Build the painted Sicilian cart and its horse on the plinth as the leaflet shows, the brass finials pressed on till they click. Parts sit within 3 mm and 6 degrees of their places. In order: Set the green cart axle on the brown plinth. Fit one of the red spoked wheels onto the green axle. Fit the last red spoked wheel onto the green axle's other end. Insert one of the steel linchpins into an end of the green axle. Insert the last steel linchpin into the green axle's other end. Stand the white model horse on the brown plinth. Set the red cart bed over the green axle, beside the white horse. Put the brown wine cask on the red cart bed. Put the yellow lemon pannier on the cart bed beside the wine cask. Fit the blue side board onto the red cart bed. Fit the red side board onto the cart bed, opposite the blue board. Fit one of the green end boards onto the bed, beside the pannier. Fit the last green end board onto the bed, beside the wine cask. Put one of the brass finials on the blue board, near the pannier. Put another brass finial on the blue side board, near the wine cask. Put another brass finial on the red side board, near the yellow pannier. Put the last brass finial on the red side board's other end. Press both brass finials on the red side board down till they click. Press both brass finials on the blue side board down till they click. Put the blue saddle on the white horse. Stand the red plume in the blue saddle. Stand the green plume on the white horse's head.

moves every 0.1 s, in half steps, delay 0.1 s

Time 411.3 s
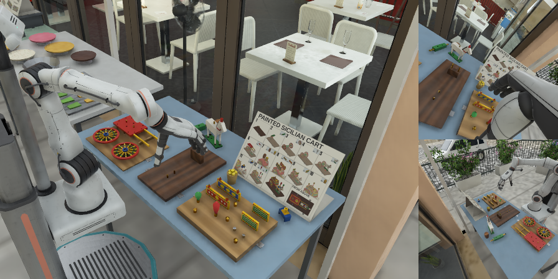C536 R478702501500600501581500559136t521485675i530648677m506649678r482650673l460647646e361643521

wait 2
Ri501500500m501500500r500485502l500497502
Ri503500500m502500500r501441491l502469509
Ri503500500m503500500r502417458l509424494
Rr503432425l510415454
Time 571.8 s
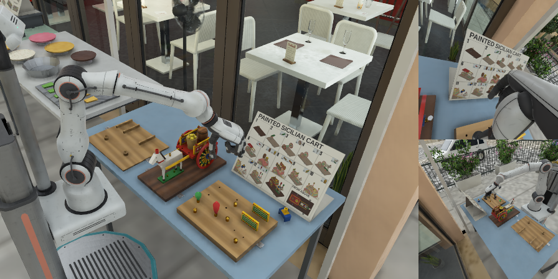C536 R527726531500600501600500509058t521511677i521621678m509562604r486557592l470555584e393641512

R540512440497538497500m500500501r500500501
R539512442497536497500i500502500
R539514442498536499500
R542516441498538499500
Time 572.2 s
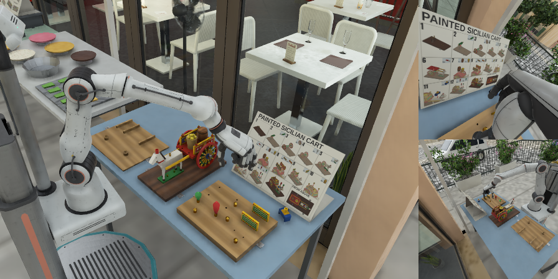C536 R536729518500600502598500481061t521510677i521622678m509562606r486557594l470555584e401642512

R543518439498538499500
R543524437498538499500
R545532433498538499500
R549544428498536499500
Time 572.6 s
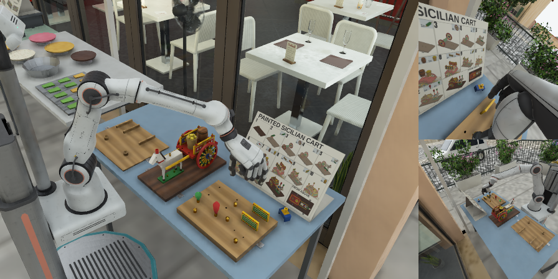C536 R545733504500600502589501454061t521510677i521623678m509562606r486557594l470555584e412646512

R549550428498534499500
R543548439498530499500
R531536454498522499500
R516520474
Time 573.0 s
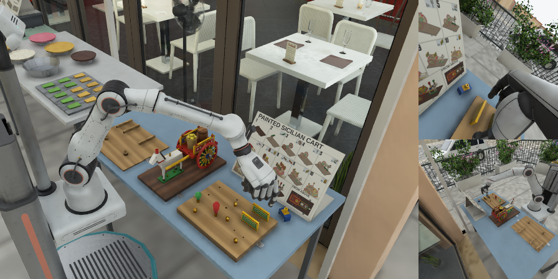C536 R555743490500600503574502433061t521510677i521623678m509562606r486557594l470555584e427653510

R503506492496504499500
hold
R497498501
hold
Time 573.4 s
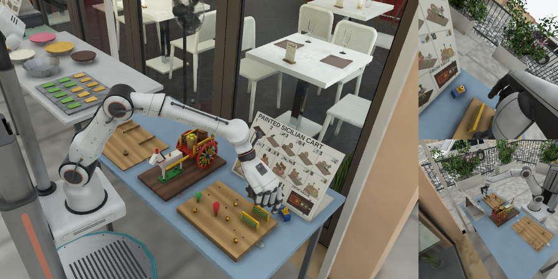C536 R558746486500600501570501429061t521510677i521623678m509562606r486557594l470555584e430655509

hold
R497498501
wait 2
R497516503
R497536503
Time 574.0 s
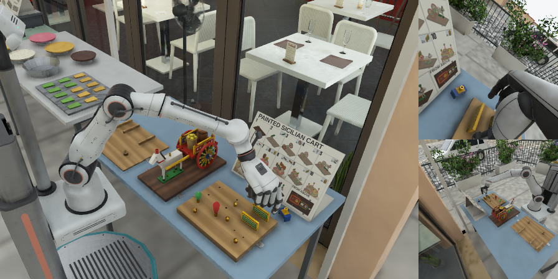C536 R558746486500600501570501429061t521510677i521623678m509562606r486557594l470555584e430655509

R497542501
R498534499
R498518499
hold
